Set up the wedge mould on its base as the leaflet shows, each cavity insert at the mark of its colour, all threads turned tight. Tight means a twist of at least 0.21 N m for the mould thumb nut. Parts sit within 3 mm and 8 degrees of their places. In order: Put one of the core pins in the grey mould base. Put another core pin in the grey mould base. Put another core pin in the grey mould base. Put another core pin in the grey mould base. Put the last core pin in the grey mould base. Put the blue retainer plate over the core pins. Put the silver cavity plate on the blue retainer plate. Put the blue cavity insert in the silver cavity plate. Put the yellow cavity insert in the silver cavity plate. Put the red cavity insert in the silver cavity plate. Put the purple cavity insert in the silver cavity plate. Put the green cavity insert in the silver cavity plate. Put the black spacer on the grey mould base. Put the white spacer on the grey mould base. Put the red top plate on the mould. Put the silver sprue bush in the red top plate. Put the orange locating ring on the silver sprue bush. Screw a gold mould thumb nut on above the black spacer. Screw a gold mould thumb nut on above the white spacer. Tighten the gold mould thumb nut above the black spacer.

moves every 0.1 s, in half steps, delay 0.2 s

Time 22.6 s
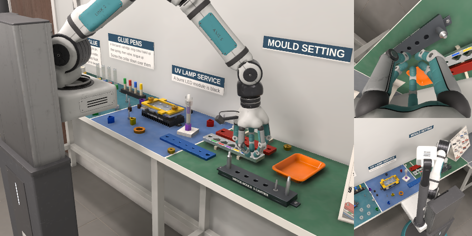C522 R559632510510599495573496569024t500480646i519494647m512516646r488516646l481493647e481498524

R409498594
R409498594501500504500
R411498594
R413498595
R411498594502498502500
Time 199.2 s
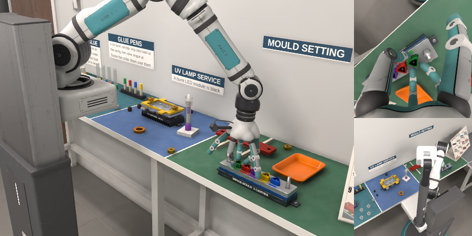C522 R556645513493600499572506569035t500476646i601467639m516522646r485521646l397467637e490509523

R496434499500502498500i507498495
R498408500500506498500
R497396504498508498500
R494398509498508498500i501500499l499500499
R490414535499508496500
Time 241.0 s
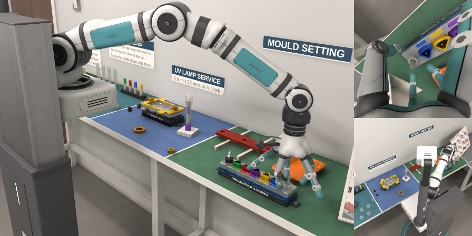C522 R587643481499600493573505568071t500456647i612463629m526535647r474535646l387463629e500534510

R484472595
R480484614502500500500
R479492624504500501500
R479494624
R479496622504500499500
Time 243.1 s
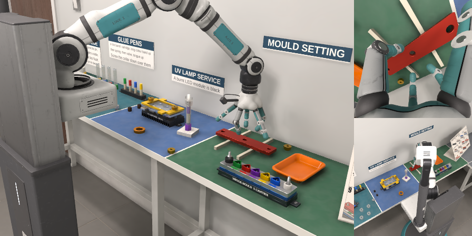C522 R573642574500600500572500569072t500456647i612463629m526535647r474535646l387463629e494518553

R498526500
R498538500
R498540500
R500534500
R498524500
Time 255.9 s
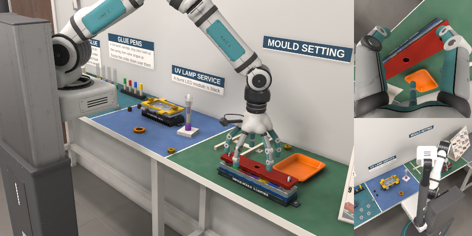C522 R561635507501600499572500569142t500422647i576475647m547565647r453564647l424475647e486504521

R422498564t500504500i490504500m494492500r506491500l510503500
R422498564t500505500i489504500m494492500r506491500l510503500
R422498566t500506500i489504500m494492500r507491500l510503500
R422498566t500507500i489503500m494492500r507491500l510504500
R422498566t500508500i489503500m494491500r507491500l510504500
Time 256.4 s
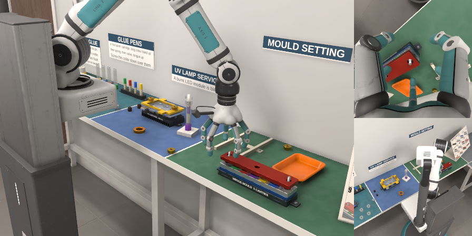C522 R540635525501600499573500569116t500431647i560481647m538553647r463551647l439480647e477493529

R422498566t500508500i489503500m494491500r507491500l511504500
R422498566t500509500i489504500m493491500r507491500l511503500
R424500566t500508500i489504500m493491500r507490500l511503500
R426500566t500509500i489504500m493491500r507490500l511503500
R427498569t500510500i488504500m493490500r507490500l511504500
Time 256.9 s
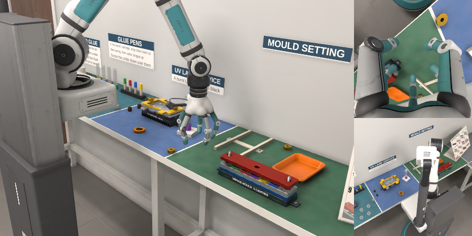C522 R521635542501600499572500569088t500443647i546485647m530541647r472539647l453485647e468486536

R431498571t500511500i488504500m493490500r507490500l512504500
R434500576t500511500i489504500m493490500r507490500l512504500
R440500579t500511499i495502499m496494499r503495499l506502499
R443498582t500511499i496501499m496494499r503496499l506502499
R447498584t500511500
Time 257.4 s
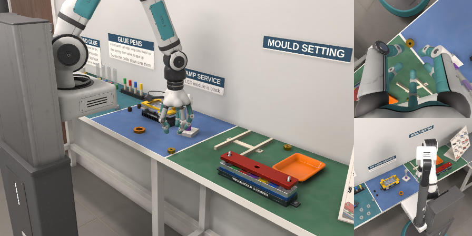C522 R500635564501600499573500569052t500460647i528491647m519526647r482524647l470490647e458482548

R449498585t500501500i496501499m497496499r503496499l505502499
R445500584t500510496i482506492m489485492r511485492l518506492
R441500581t500502500i500500501m500499500r500500501l500500501
R440498579t500503501m502503502r497504502l496499502
R436498576504500503500t500498501i505498502m502504502r497504502l495498502
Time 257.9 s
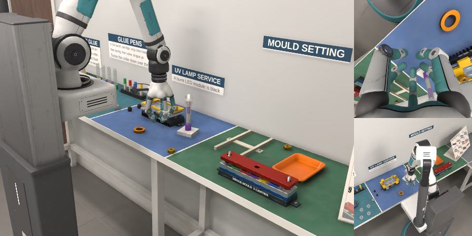C522 R485636587501600498573500569027t500473644i518494643m511515643r489515643l482494643e450481559

R434500576t500501501i504499501m502504502r497504501l496499501
R434498576
R436498576m502502501
R440498579
R443500582
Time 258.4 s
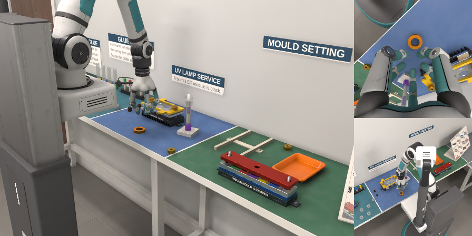C522 R467635609501600499573500569039t500472647i526492646m516522647r484522646l475492646e442482569

R447498584
R451498585
R453498585
R451500585
R451498585
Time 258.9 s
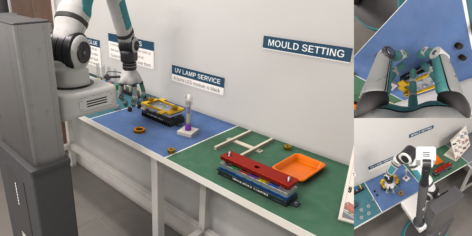C522 R452636633501600499573500569040t500472647i526492646m516523647r484522646l474492646e435487581

R453498585
R453498585
R453502585
R453506583
R457514574
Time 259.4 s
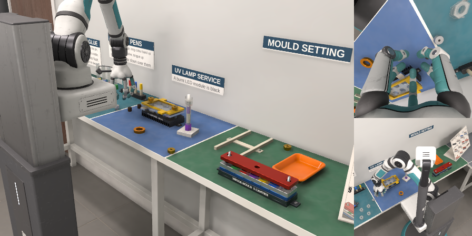C522 R439636657500600499573500569040t500472647i526492646m516523647r484523646l474492646e428495592

R466524557
R479532537
R491536517
R497530504
R498514498
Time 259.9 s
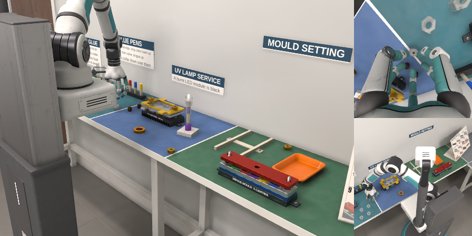C522 R431644671500600499573500569040t500472647i526492646m516523647r484523646l474492646e425506603

hold
hold
hold
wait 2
R503498496
hold
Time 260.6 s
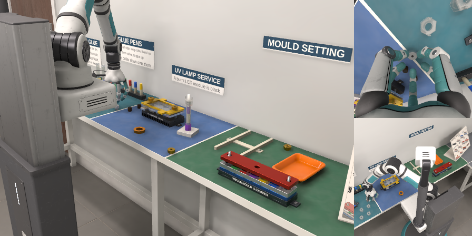C522 R431646671500600500572500569040t500472647i526492646m516523647r484523646l474492646e425507603

hold
hold
R501520496
R501542494
R501540494
R500524498
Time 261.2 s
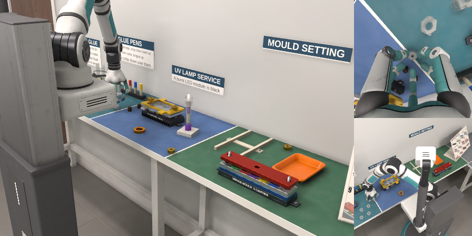C522 R431649671500600500572500569040t500472647i526492646m516523647r484523646l474492646e425510606

R501510496
hold
hold
hold
Rt500504500i497501500m498497500r501498500l503501500
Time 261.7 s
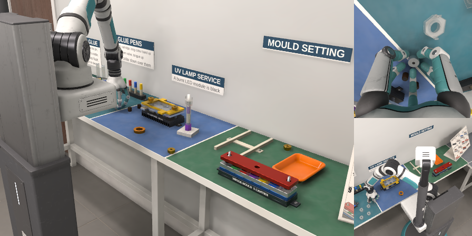C522 R431654671500600500572500569040t500472647i526492646m516523647r484523646l474492646e426512607

Rt500505500i496501500m497496500r502497500l504501500
Rt500506500i496501500m497496500l505501500
R498498498t500505500i496501500m497495500r503497500l505501500
Ri496501500m497496500r503497500l504501500
Rr503497500
Rt500502499i498501499m498497498r501498499l502501499
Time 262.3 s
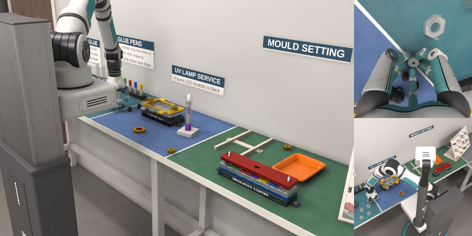C522 R431654671500600500573500569028t500479647i522493646m513518647r486519646l479493647e426512607

Rt500506497i494502497m495493496r503495497l507502497
Rm496494496l506502497
Rl506502497
R500488498
R500470498
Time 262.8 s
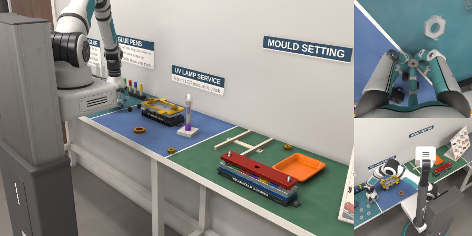C522 R431654671500600500572500569023t500481646i519494646m511516646r489516645l482494646e426512607

R500448498m497494497
R501424496
R506414489t500505497i494502497m496493496r503496497l506502496
R519422475t500506497m496492496r503495497l507502496
R537438452t500507497i492502496m495491495r504494497l509503496
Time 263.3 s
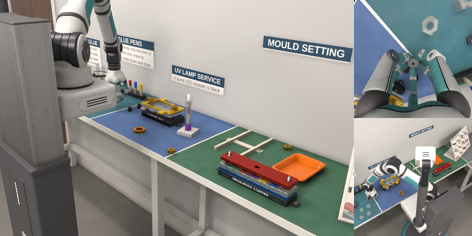C522 R431641670500600500572500569023t500481646i519494646m511516646r489516645l482494646e425502600

R559452427t500509495i489503494m493489493r505493495l511503494
R573470409m492488493r506492495l511504494
R578486400m493489493r505493495
R578494398r505492496
R578496398t500509496i488504494m492488493r506491495l512503494
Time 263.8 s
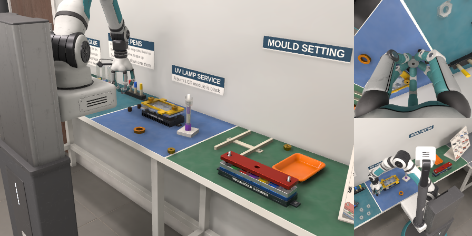C522 R446629653500600500572500569021t500482646i518494645m511516646r489515644l483494645e432489584

R578498398t500510495i488504493m492487492l513504493
R580500398r506491494
R580498398l512504493
R580498398t500509495i489504494m493488493r505492495l511503494
R580498398
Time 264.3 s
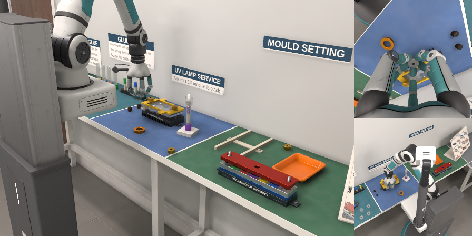C522 R466628628499600500573500569021t500482646i518494645m511515646r489515644l483494645e439484573

R580498398
R580498400
R580500398
R580498398
R580498398
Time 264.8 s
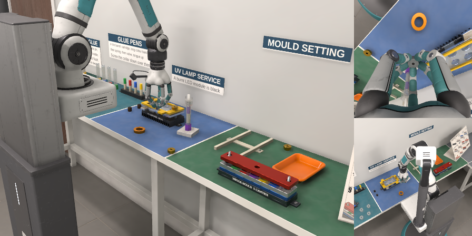C522 R488628600499600501573500569021t500482646i518494645m511516646r489515644l483494645e447481561

R580498398
R580500398
R582498399
R582498399
R582498399
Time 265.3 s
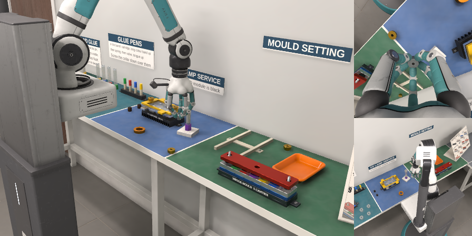C522 R509628573499600501572500569021t500482646i518494645m511516646r489515644l483494645e457482549

R580500398
R580500398
R582498399
R582498399
R580498400
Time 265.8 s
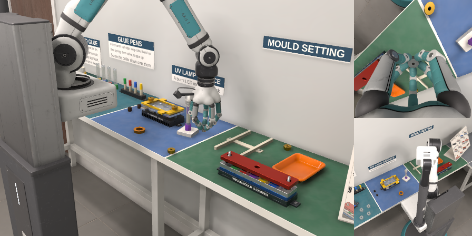C522 R531628545499600501573500569021t500482646i518494645m511516646r489515644l483494645e468486538

R580498400
R580500400
R578504402
R573508405
R558518423
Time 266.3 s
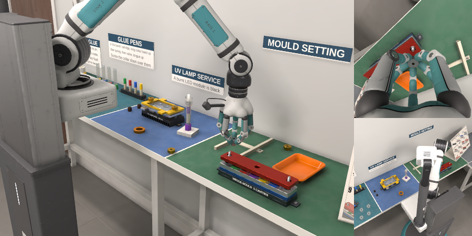C522 R554628517499600501572500569021t500482646i518494645m511516646r489515644l483494645e480496526

R537532452i490503495
R516528476
R503512492
hold
hold
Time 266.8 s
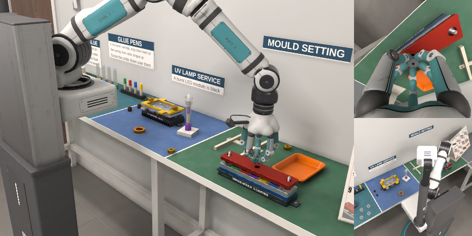C522 R568635500499600500572500569021t500482646i518494645m511516646r489515644l483494645e490509517

hold
R498498502
R497498504
R495496503
hold
hold
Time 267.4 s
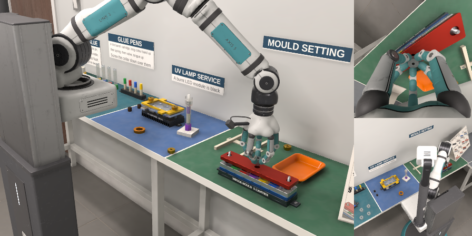C522 R568635500500600500572500569021t500482646i518494645m511516646r489515644l483494645e490509517

Rm494488493r506493495
hold
R498498502
hold
hold
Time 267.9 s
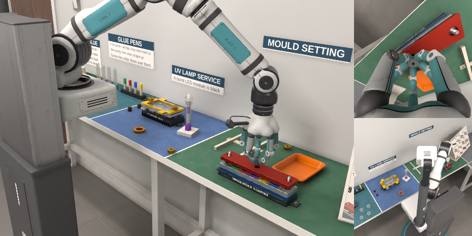C522 R568635500500600500572500569021t500482646i518494645m512515646r490515644l483494645e490509517

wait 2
R498500498
R499506496
R498508498
R498508500
R498506500
R496506499
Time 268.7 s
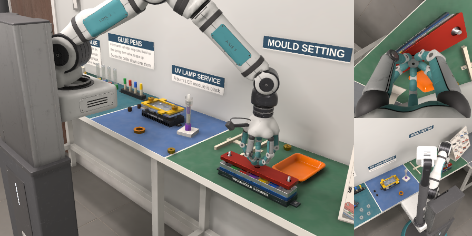C522 R568637500500600500572500569021t500482646i518494645m512515646r490515644l483494645e491510517

R496508499
R498508502
R498504502
hold
Ri489504494m492488493r504492496
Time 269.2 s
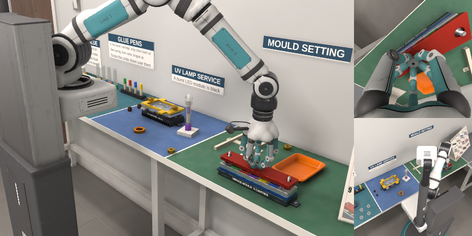C522 R568640500500600500572500569021t500482646i518494645m512515646r490515644l483494645e492512517

hold
Rt500508496i490504495m493490494r504493496l510502495
Rt500504498i496501498m497495497r502497498l505501498
Rt500499500i500499500m501500500r501500500l500501500
Ri501499500r500501500l499500500
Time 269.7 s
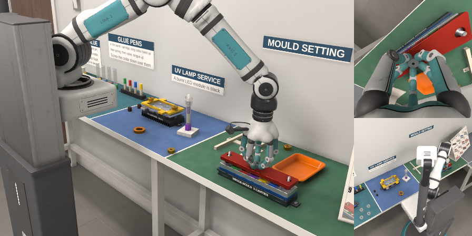C522 R568640500500600500572500569022t500482646i518494645m511516646r489515645l483494645e492512517

Rt500499500m501500500
Ri501500500m501500500l499500500
Rt500498500i502500500m501501500r499502500l498499500
Rt500493500i505498500m504505500r496505500l494498500
Rt500490500i509497500m505508500r493509501l491497500
Rt500488500i512496501m507510500r491511501l488496501
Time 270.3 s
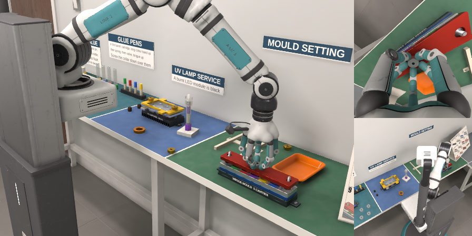C522 R568640500500600500572500569029t500477646i522493646m514518646r488518645l479493646e492512517

Rt500488500i513496501m507510500r491512501l487496501
Rm505508500r494508501
Rr497504501l494498500
hold
hold
